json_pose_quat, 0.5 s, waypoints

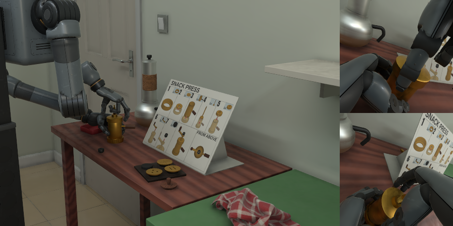R 389 -110 107, 0 0 -100, 53 -85 0, 78, tips 17 -1 124, 28 94 125, 6 94 125, -13 40 66. L 390 -108 42, -18 -86 -47, -98 21 0, 50, tips 17 -13 124, 26 -78 125, 6 -80 125, -14 -42 56. Base. Camera -830 -1445 616, 74 62 -27, 65 -76 0
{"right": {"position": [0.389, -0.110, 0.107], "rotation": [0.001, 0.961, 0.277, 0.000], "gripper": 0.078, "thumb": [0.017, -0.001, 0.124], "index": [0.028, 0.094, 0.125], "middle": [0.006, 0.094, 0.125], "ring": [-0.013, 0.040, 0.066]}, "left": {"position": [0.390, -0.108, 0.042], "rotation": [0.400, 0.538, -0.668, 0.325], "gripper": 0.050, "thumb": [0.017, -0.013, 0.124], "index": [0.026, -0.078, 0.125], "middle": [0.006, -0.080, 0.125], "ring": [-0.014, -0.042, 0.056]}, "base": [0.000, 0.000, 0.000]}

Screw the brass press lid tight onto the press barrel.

{"right": {"position": [0.390, -0.110, 0.107], "rotation": [0.003, 0.759, 0.651, -0.001], "thumb": [0.016, -0.001, 0.123], "index": [0.028, 0.093, 0.125], "middle": [0.006, 0.095, 0.125], "ring": [-0.013, 0.040, 0.067]}, "left": {"rotation": [0.400, 0.539, -0.667, 0.325], "gripper": 0.035, "thumb": [0.022, -0.056, 0.111], "index": [0.025, -0.055, 0.120], "middle": [0.005, -0.058, 0.118], "ring": [-0.013, -0.042, 0.057]}}
